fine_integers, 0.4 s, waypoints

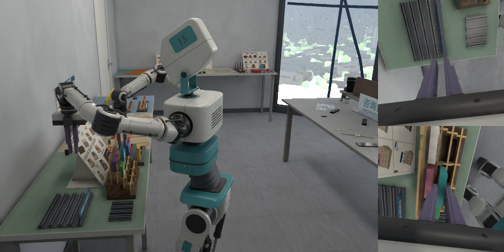R 423 31 223, 0 1 -100, -91 -42 0, 15. L 451 370 322, 1 -1 -100, -91 -42 -1, 14. Base. Camera -471 1466 864, 33 -89 -31, -94 -34 0
42341,3110,22327,-26411,16951,74,1505,45076,37021,32236,26447,-16945,173,1375,0,0,0

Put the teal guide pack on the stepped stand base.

42254,3056,21125,-26413,16942,76,3,45065,37028,32238,26447,-16948,169,1375,0,-1,1
